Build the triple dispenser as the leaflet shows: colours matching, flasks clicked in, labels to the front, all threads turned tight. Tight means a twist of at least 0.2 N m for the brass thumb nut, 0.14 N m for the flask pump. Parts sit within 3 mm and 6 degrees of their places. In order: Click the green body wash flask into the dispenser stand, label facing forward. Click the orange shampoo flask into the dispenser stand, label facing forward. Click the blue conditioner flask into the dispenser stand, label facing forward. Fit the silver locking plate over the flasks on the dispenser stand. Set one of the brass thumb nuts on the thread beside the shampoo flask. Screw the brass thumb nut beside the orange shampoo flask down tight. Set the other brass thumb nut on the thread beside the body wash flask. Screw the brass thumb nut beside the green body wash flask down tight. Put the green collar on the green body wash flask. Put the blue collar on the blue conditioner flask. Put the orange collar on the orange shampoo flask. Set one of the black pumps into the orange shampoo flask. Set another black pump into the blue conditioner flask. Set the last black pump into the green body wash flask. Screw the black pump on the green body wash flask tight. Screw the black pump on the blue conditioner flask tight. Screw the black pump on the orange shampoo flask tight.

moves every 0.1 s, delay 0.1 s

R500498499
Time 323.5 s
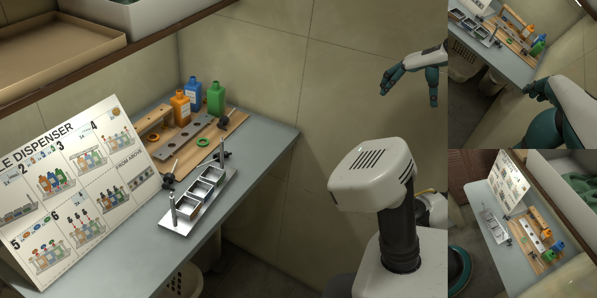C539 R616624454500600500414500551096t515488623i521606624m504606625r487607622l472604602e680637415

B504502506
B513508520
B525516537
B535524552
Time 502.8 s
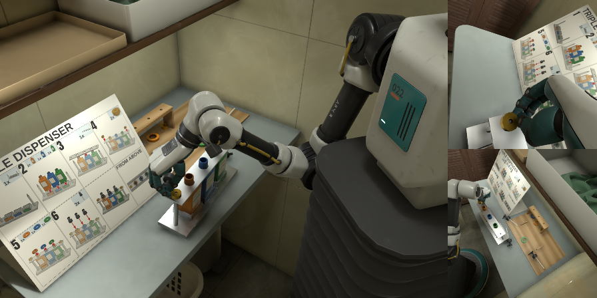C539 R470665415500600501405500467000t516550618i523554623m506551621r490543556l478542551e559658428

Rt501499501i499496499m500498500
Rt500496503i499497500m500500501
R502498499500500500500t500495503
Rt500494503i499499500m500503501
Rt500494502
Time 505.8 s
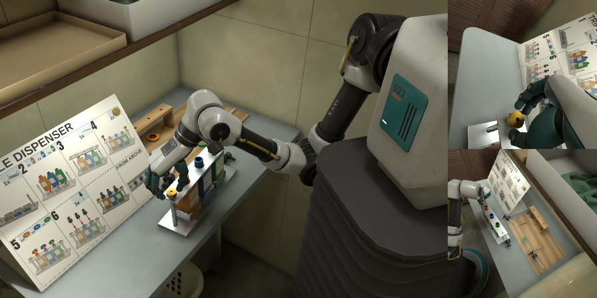C539 R470665415500600501410501457029t515525624i524569625m506569626r490540566l479540559e558658432

R501500499499472500500
R502499498499469500500
R502499498499470500500
R501499498499473500500
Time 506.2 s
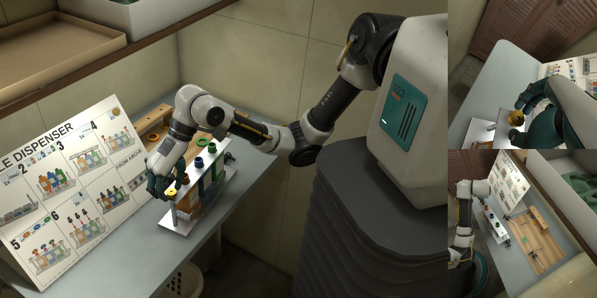C539 R470665415500600501434500425029t515525624i524569625m506569626r490540566l479540559e553655446

R501499498500480499500
R498498499500486499500
R485498505500493500500
R475497509
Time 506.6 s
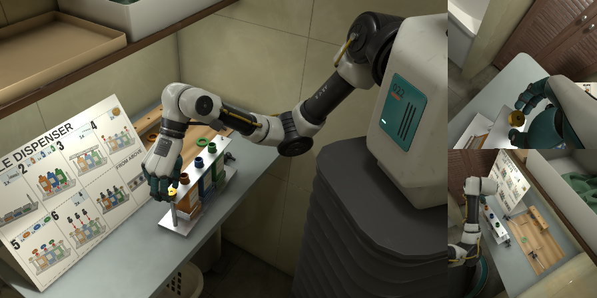C539 R469666415501600501457501410029t515525624i524569625m506569626r490540566l479540559e548651452

R483497501
R499498488
R514499483
R523498485500500500500
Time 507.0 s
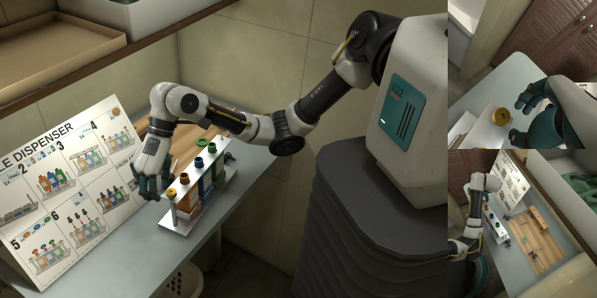C539 R464665414500600500457500410029t515525624i524569625m506569626r490540566l479540559e542649450

R527498488
R528499489
R527500495t511501501
R521500502t513503501
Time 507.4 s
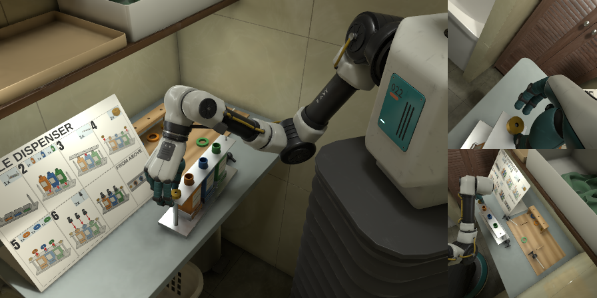C539 R473665411500600501457501410034t507520624i524569625m506569626r490540566l479540559e549653447

R510498511t506503500
R498499516t500501500
R486499516t497500500
R478500513
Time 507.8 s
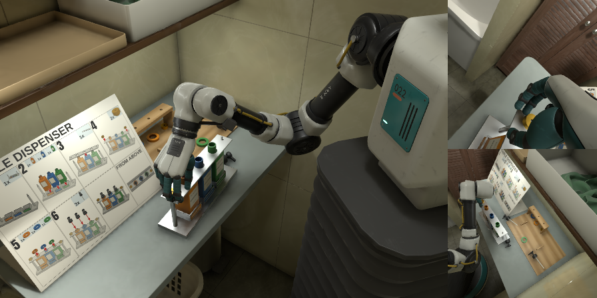C539 R477665415500600500457500410030t517525625i524569625m507571626r490540566l479540559e553652455

R473500513m499495498
R474500512m499491497
R477499505i498494500m500495498
R483499495i498493499m500499500
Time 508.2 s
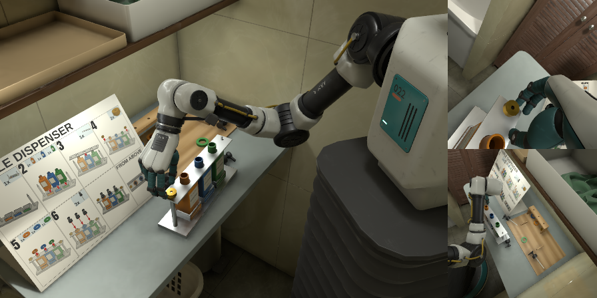C539 R468665419501600500457500410031t515525625i525574626m506569625r490540566l479540559e546648458

R493498485i499498500m500501501
R503498481
R515498482i500501500
R523498486
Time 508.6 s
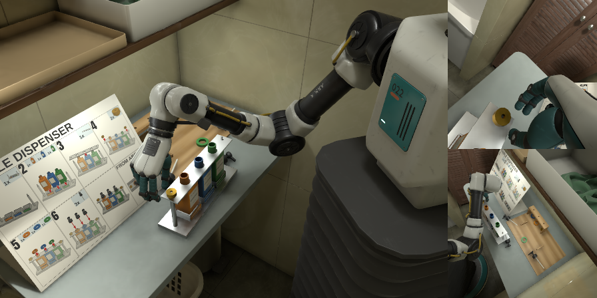C539 R463666415501600500457500410028t515525625i523568625m506568625r490540566l479540559e542649450

R527498489
R527499489t507501500
R526499495t512501501
R522499502t514504500
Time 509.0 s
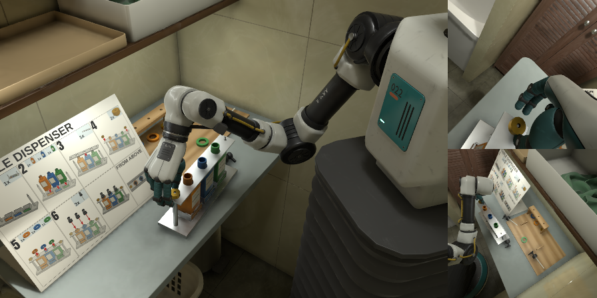C539 R472665411500600501457501410032t505522624i523569625m506569625r490540566l479540559e549653447

R510499511t505503500
R498500516t499501500
R486499516t497500500
R478499513
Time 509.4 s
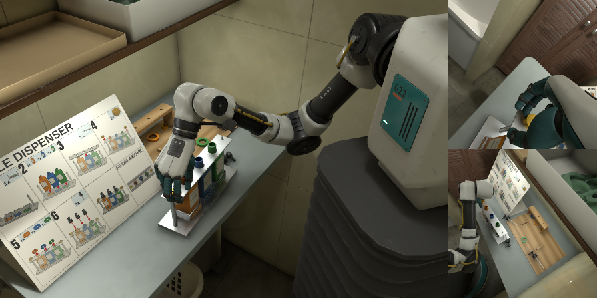C539 R477665415501600500457500410029t517525625i523569625m507570626r490540566l479540559e553653455

R473500513
R473500512t499499500m499491497
R476499505m499494498
R485498495i499493499m500499500
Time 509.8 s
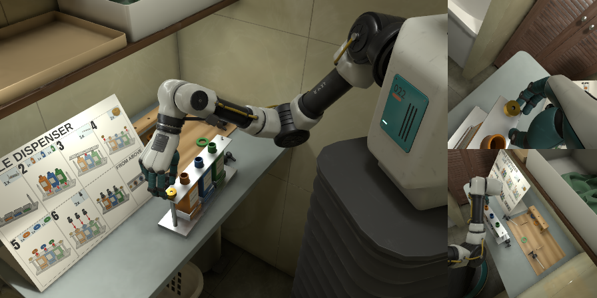C539 R466666420501600500457501410030t515525624i524572626m506568625r490540566l479540559e546649458

R507496486m500501501
R524494484i500499500
R522496489i500501500m500501500
R509500496
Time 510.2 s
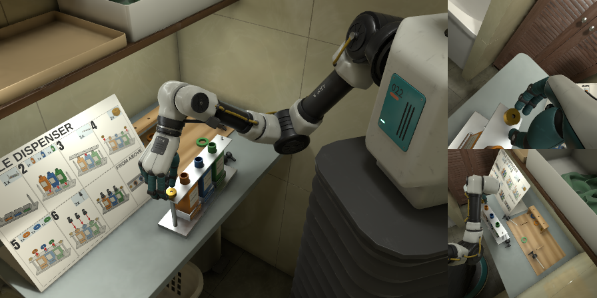C539 R469664415500600500457500410028t515525624i523568625m506568625r490540566l479540559e546650453

R501502500
R499502500
hold
hold
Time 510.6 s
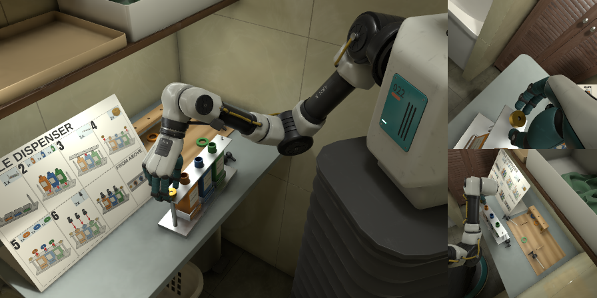C539 R470666415500600500457500410029t515525624i523569625m506569625r490540566l479540559e548651453

R501499499
hold
Rt500505500i500494500m500495500
Ri500490500
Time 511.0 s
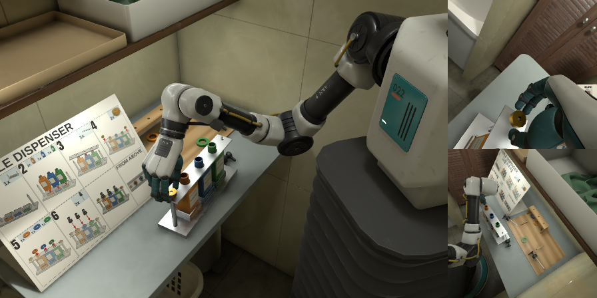C539 R470666415500600500457500410029t515525624i523569625m506569625r490540566l479540559e548651452

Rt500505500i500496500m500495500
Rt500499500i500501500m500495500
Rt500501500i500499500m500498500
Rt502519495i498488497m500493497r500500499l500500499
Rt503531488i497482494m499487493r500500497l500500497
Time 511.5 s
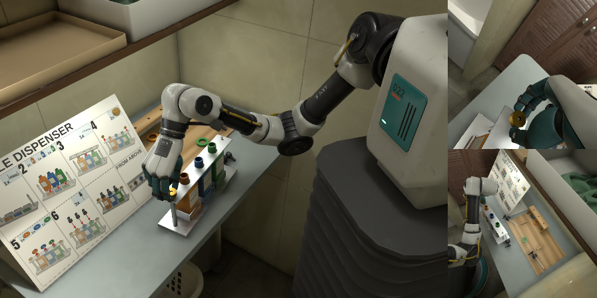C539 R470666415500600500457500410022t515528625i524565626m506563626r490540566l479540559e548651452

Rt503532486i497482493m499486493
Rt504532486i497481493m499485493r500500497l501500497
Rt504531487r500500497
Rm500486494l501501498
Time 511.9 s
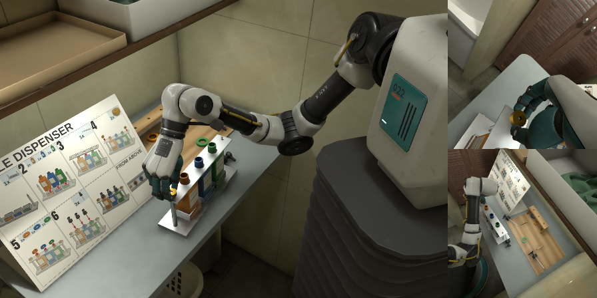C539 R470666415501600500457500410016t515531624i524564626m505561625r490540562l479540556e548651453

Rr500500497l500500498
hold
R501498499500501500500r500501497l500500498
R501498499500507500500
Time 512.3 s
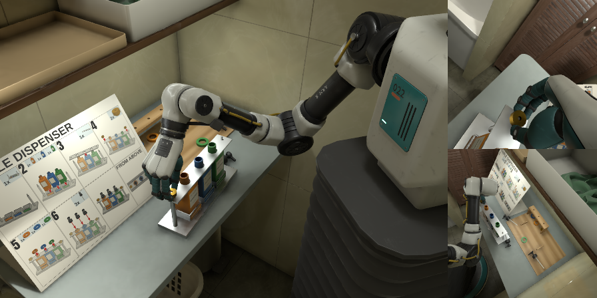C539 R470666415501600500457500410016t515531624i524563626m505561625r490540559l479540554e548651453

R501498499500513500500
R501498498500515501500m501487494r499501499l500501499
R501498498500515501500
R501498499500516500500
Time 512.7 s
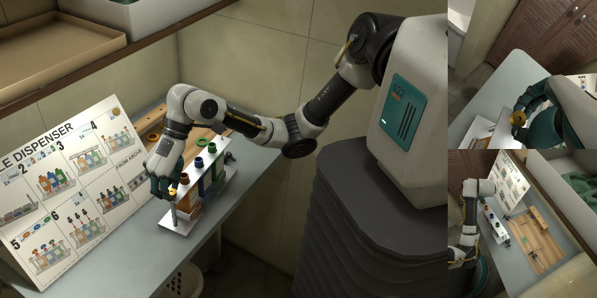C539 R470666415500600500444500417016t513531624i524563626m505560625r490541557l479540552e551653451

R501498499501516500500t508533485i497480492m499486493r500501499l500501499
R501498499501516500500t509531487i497482493m499487493
R501498499501516500500i497482493m499486493r500501499
R501498499500515500500t512534485i497481493m499485493
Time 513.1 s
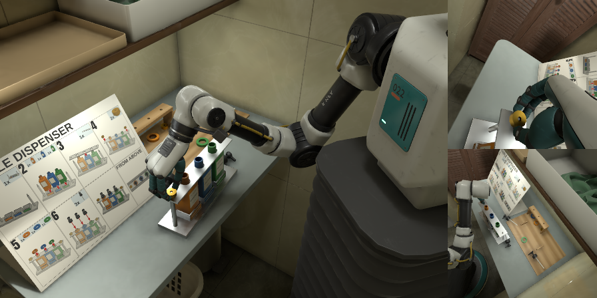C539 R470666415500600500427500432015t510532624i524562625m506561625r490542556l478542551e554656445

R501498499500514500500t513536483i496479492m499483492
R501498499501511500500t514535483i495481492m499484492
R501498499501508500500t515534484
R501498499501506500500t516532486i496482493m497485493
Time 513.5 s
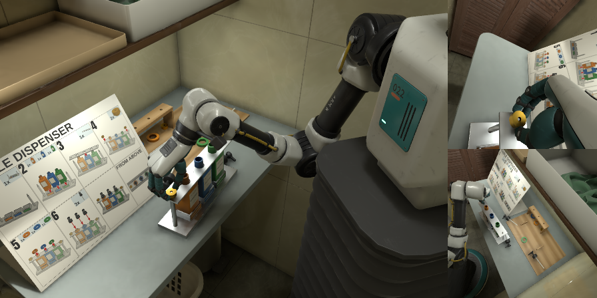C539 R470666415500600500415500447014t508532623i524561625m508561625r490543556l478542551e557657438

R502498499500506500500t518531486
R501498499500499500500i498482493m498486493
Ri498480492m500493496
Rt516530487m501495498
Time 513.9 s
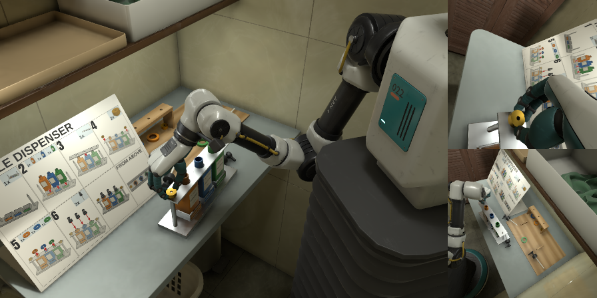C539 R470666415500600500412500453012t509533623i523563626m505556623r490543556l478542551e558658436

Ri496479492
hold
R501498498500500500500
hold
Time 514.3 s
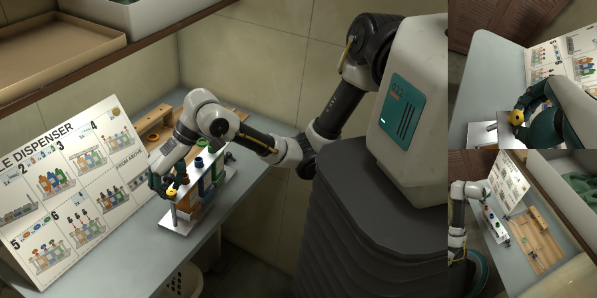C539 R470666416500600500413500450012t512533623i523563626m506556623r490543556l478542551e557657437

hold
hold
Rt510521493i499485495m500497499
R503498495t503506499i500495499m500499500
R503498494t500499500i499501500m500501500
